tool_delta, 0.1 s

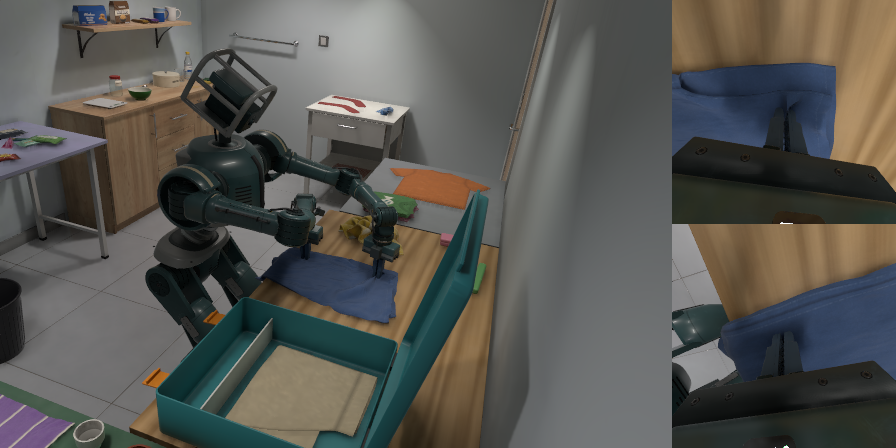R -30 849 1447, 6 99 13, 93 -1 -36, 4. L 212 849 1364, 0 100 -1, 84 0 -55, 4. Base. Camera 1646, 4 45 89, 100 -9 0

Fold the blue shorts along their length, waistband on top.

R500500500500500500496 L500500501500500500499 B500500500
